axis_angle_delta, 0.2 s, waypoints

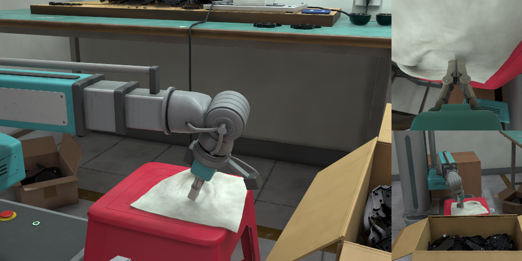R 149 -511 479, 18 37 -91, -98 3 -18, 0. Camera -539 -773 863, 88 33 -33, 36 -93 1

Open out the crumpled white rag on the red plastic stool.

position: -0.2 0.1 -0.5; rotation: -0.10 0.98 0.17 11.5
